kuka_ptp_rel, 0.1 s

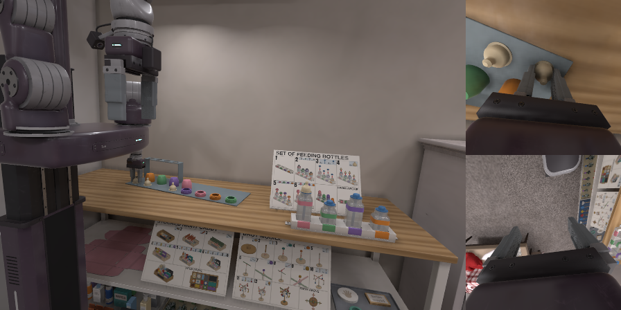R joints 12 -10 22 114 0 54 -12, 329 -246 441, 0 0 -100, 0 100 0, 94. L joints 120 91 7 39 0 42 -31, -201 637 25, 0 0 -100, -100 1 0, 34. Torso joints 865. Base. Camera 592 -681 455, -17 97 -17, 98 18 5

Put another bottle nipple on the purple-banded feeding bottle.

L: PTP_REL {A1 -0.02, A2 -0.63, A3 0.36, A4 0.58, A5 0.00, A6 -0.32, A7 0.02}
L: GRIP(31.1)
